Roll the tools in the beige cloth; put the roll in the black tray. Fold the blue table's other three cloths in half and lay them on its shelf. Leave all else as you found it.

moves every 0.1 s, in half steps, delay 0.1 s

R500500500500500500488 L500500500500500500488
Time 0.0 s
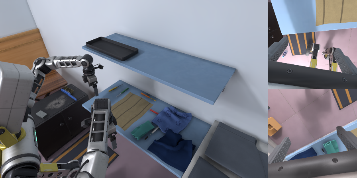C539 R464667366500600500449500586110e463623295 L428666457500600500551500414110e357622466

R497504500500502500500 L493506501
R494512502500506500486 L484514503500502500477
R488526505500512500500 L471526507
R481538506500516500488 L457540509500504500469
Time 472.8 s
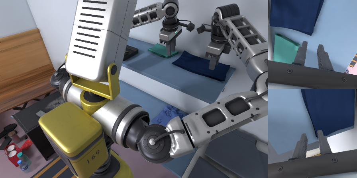C539 R578591401515598516564478574025e578562324 L540591434515597517436522426025e465563439

R401508478493500507500 L426510459493502507500e445482519
R409508482493500507497 L432508462493500507497
R431506486 L448506471494500505500
R455504492497500505500 L467504481496500504500
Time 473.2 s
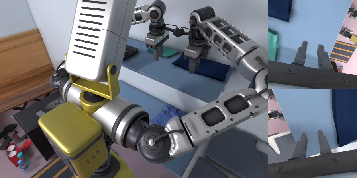C539 R556593396511599512565484574023e576560326 L523593425511599512435516426022e453560445

R478502496 L485502489
hold
hold
hold
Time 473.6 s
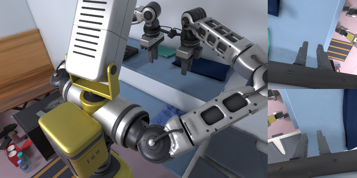C539 R550593395509599510565486574022e575559327 L519594422509599510435514426022e451560446

hold
B495500500
B484500500
B469500500
B456500500
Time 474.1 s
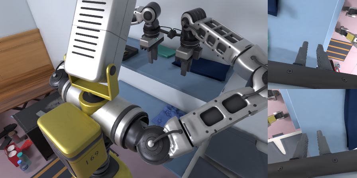C539 R549594393508599510565487575022e574559325 L518594421509599509435513426022e449560444

B448500500
B448500500
B454500500
B465500500
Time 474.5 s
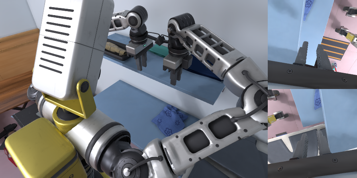C539 R534593376508599511565487575022e560559308 L503594404509599510435514426022e435560427

B480500500
hold
hold
hold
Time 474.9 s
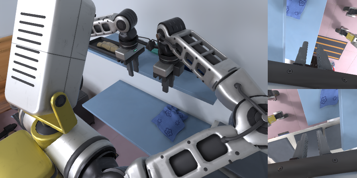C539 R527593368509599511565486575022e553559300 L496594395510599510435514426022e429560419

hold
hold
hold
hold
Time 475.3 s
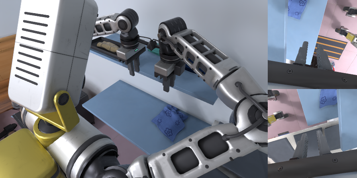C539 R528593369508599511565487575022e553559301 L497594396509599510435514426022e429560420

hold
hold
R500502500 L500502500
R500508500e500506500 L500508500e500506500
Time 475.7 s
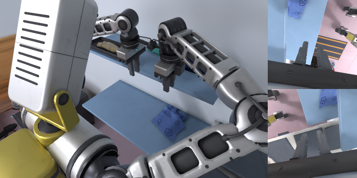C539 R528593369508599510565487575022e553559301 L497594396509599510435514426022e429560420

R500516500e500516500 L500514500e500516500
R500522500e500524500 L500522500e500524500
R500528500e500530500 L500530500e500530500
R500538500e500536500 L500538500e500536500
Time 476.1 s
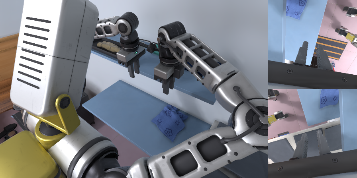C539 R528597369508599510565487575022e553562301 L497597396509599510435514426022e429564420

R500546500e501542499 L500544500e499542501
R500550500e503546500 L500550500e500546503
R500544500e501542499 L501546501e500544503
R501538501e500538500 L500540500e500538500
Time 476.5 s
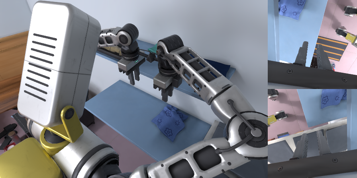C539 R528607369508599510565487575022e554571301 L497607396509599510435514426022e429573420

R500536500e500538500 L499538499e500538500
R500540500e500540500 L500538500e500538500
R500540500e500540500 L500540500e500540500
R500538500e500540500 L500538500e500540500
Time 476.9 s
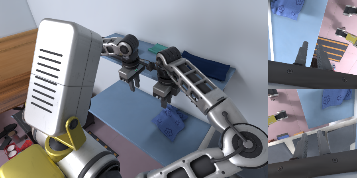C539 R528616369508599510565487575022e554580301 L497616396509599510435514426022e429581420

R500538500e500540500 L500540500e500540500
R500538500e500538500 L500538500e500540500
R500538500e500538500 L500538500e500538500
R500538500e500538500 L500538500e500538500
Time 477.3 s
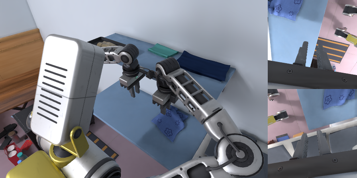C539 R528624369508599510565487575022e554589301 L497625396509599510435514426022e429590420

R500538500e500538500 L500536500e500538500
R500536500e499538499 L500536500e500538500
R500540500e500540500 L500540500e500540500
R500540500e500540500 L500540500e500540500
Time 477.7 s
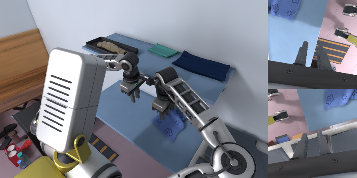C539 R528633369508599511565487575022e554597301 L497633396509599510435514426022e429599420

R500540500e500540500 L500542500e500540500
R500538500e500540500 L500538500e500538500
R500540500e500540500 L500538500e500538500
R500540500e500540500 L500540500e500540500
